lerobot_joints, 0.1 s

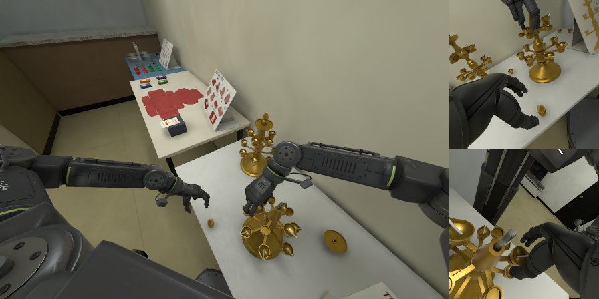R joints 87 27 -102 104 121 -67 -76, 357 -10 967, -1 -4 -100, -81 59 -1, 50, tips 13 8 104, 20 70 105, 5 70 105, -8 34 55, -18 33 50. L joints 78 79 -117 126 94 -24 -13, 323 199 883, -26 -22 -94, -64 77 0, 50, tips 13 -8 105, 20 -70 105, 5 -71 105, -8 -34 55, -18 -33 50. Torso joints 770. Base. Camera 130 27 1441, 66 22 -72, 32 -95 0
{"right_j1.pos": 87.5, "right_j2.pos": 26.8, "right_j3.pos": -102.3, "right_j4.pos": 104.2, "right_j5.pos": 121.0, "right_j6.pos": -67.2, "right_j7.pos": -76.4, "right_grip.pos": 62, "right_thumb_x.pos": 13.0, "right_thumb_y.pos": 7.5, "right_thumb_z.pos": 104.5, "right_index_x.pos": 20.3, "right_index_y.pos": 70.0, "right_index_z.pos": 105.4, "right_middle_x.pos": 5.3, "right_middle_y.pos": 70.4, "right_middle_z.pos": 105.2, "right_ring_x.pos": -8.1, "right_ring_y.pos": 33.7, "right_ring_z.pos": 55.0, "right_little_x.pos": -17.9, "right_little_y.pos": 32.9, "right_little_z.pos": 49.8, "left_j1.pos": 77.6, "left_j2.pos": 79.0, "left_j3.pos": -116.9, "left_j4.pos": 126.1, "left_j5.pos": 94.3, "left_j6.pos": -24.5, "left_j7.pos": -13.3, "left_grip.pos": 62, "left_thumb_x.pos": 13.0, "left_thumb_y.pos": -8.0, "left_thumb_z.pos": 104.7, "left_index_x.pos": 20.2, "left_index_y.pos": -70.2, "left_index_z.pos": 105.3, "left_middle_x.pos": 5.4, "left_middle_y.pos": -70.9, "left_middle_z.pos": 105.5, "left_ring_x.pos": -8.0, "left_ring_y.pos": -34.2, "left_ring_z.pos": 55.3, "left_little_x.pos": -17.6, "left_little_y.pos": -32.9, "left_little_z.pos": 49.9, "t1.pos": 769.6, "forward.pos": 0.0, "left.pos": 0.0, "turn_left.pos": 0.0}

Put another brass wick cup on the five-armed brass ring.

{"right_j1.pos": 88.9, "right_j2.pos": 28.0, "right_j3.pos": -100.0, "right_j4.pos": 102.9, "right_j5.pos": 123.7, "right_j6.pos": -70.0, "right_j7.pos": -76.9, "right_grip.pos": 62, "right_thumb_x.pos": 13.1, "right_thumb_y.pos": 7.6, "right_thumb_z.pos": 104.5, "right_index_x.pos": 20.3, "right_index_y.pos": 70.2, "right_index_z.pos": 105.4, "right_middle_x.pos": 5.2, "right_middle_y.pos": 70.2, "right_middle_z.pos": 105.1, "right_ring_x.pos": -8.1, "right_ring_y.pos": 33.7, "right_ring_z.pos": 55.1, "right_little_x.pos": -18.0, "right_little_y.pos": 33.1, "right_little_z.pos": 49.5, "left_j1.pos": 77.6, "left_j2.pos": 79.0, "left_j3.pos": -116.9, "left_j4.pos": 126.1, "left_j5.pos": 94.2, "left_j6.pos": -24.5, "left_j7.pos": -13.3, "left_grip.pos": 62, "left_thumb_x.pos": 13.1, "left_thumb_y.pos": -8.1, "left_thumb_z.pos": 104.7, "left_index_x.pos": 20.3, "left_index_y.pos": -70.4, "left_index_z.pos": 105.3, "left_middle_x.pos": 5.4, "left_middle_y.pos": -71.1, "left_middle_z.pos": 105.5, "left_ring_x.pos": -8.0, "left_ring_y.pos": -34.2, "left_ring_z.pos": 55.3, "left_little_x.pos": -17.5, "left_little_y.pos": -33.1, "left_little_z.pos": 49.9, "t1.pos": 769.6, "forward.pos": 0.1, "left.pos": 0.0, "turn_left.pos": 0.0}
